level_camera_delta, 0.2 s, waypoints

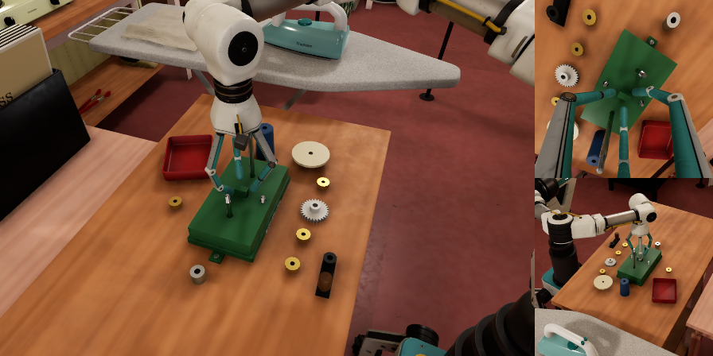R -56 520 512, 0 100 0, -94 0 35, 36, tips 0 -24 199, 21 12 200, -21 12 199. Camera 598, -1 70 71, 100 1 0

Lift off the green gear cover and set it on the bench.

R501516500500500499499t500500500i500500500m500500500
